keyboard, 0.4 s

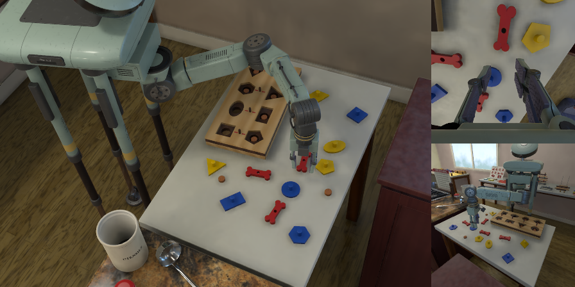R 129 1420 1043, -1 100 1, 99 1 -16, 42. Base. Camera 1501, -8 78 63, 99 10 0

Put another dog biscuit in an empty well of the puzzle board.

> d54 f14 s53
